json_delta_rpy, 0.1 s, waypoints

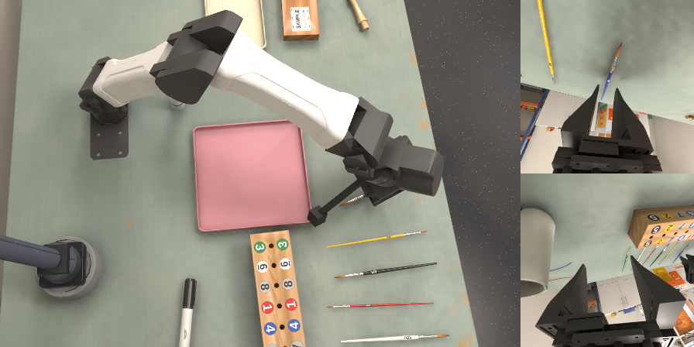R 343 -336 112, 36 27 -89, -27 95 18, 75. L 530 95 28, 46 17 -87, -32 95 2, 27. Camera 297 -194 937, 4 34 -94, 100 -9 0

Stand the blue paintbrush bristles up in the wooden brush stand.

{"left": {"position": {"x": 7.1, "y": 3.9, "z": -9.0}}}
